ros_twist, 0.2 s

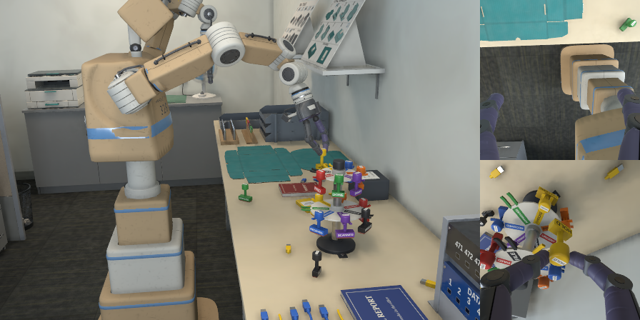R 568 -293 260, 31 -28 -91, 66 75 -1, 18, tips 0 -18 146, 0 16 146. L 266 250 412, 0 0 -100, 0 -100 0, 126, tips 0 75 146, 0 -74 147. Base. Camera 218 -1570 635, 8 95 -29, 100 -9 -3

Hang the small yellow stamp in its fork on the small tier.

right_twist: {linear: {x: 0.005, y: 0.001, z: 0.003}, angular: {x: 0.00, y: 0.00, z: 0.00}}
right_gripper: {position: 0.003}
right_thumb: {thumb_x: 0.000, thumb_y: 0.000, thumb_z: 0.000}
right_index: {index_x: 0.000, index_y: 0.000, index_z: 0.000}
left_twist: {linear: {x: -0.002, y: 0.000, z: 0.000}, angular: {x: 0.00, y: 0.00, z: 0.00}}
left_gripper: {position: 0.126}
left_thumb: {thumb_x: 0.000, thumb_y: 0.000, thumb_z: 0.000}
left_index: {index_x: 0.000, index_y: 0.000, index_z: 0.000}
cmd_vel: {linear: {x: 0.000, y: 0.000}, angular: {z: 0.00}}
